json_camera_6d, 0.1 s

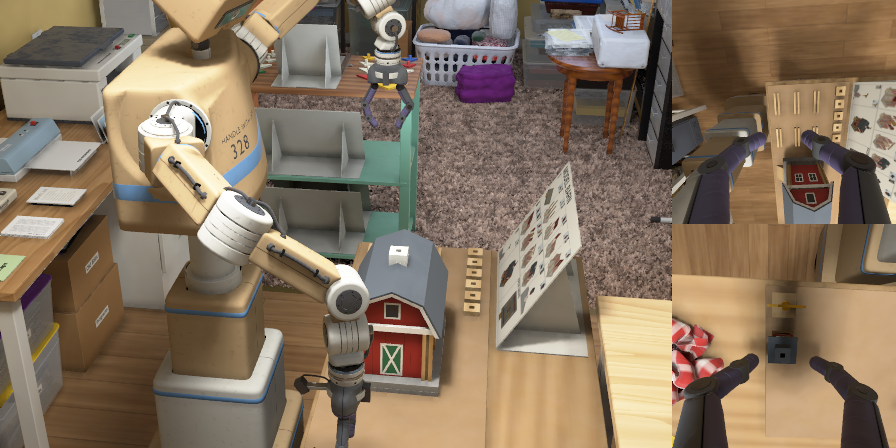R 19 381 1641, 1 88 48, 15 -47 87, 58, tips 0 -37 146, 0 38 147. L 120 -239 2238, 1 89 46, 99 7 -15, 40, tips 0 28 146, 0 -28 146. Base. Camera 1181, -1 -89 -46
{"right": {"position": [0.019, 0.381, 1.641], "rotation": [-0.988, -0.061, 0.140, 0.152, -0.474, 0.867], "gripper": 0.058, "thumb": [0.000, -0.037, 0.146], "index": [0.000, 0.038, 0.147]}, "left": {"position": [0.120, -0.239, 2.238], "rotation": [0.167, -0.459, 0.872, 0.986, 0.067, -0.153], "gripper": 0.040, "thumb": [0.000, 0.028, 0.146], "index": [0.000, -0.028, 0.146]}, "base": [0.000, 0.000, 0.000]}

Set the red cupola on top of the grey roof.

{"right": {"position": [0.016, 0.400, 1.649], "rotation": [-0.988, -0.063, 0.139, 0.152, -0.473, 0.868], "gripper": 0.049, "thumb": [0.000, -0.032, 0.146], "index": [0.000, 0.033, 0.147]}, "left": {"position": [0.119, -0.239, 2.238], "rotation": [0.167, -0.458, 0.873, 0.986, 0.068, -0.152], "gripper": 0.040, "thumb": [0.000, 0.029, 0.145], "index": [0.000, -0.028, 0.146]}, "base": [0.000, 0.000, -0.001]}
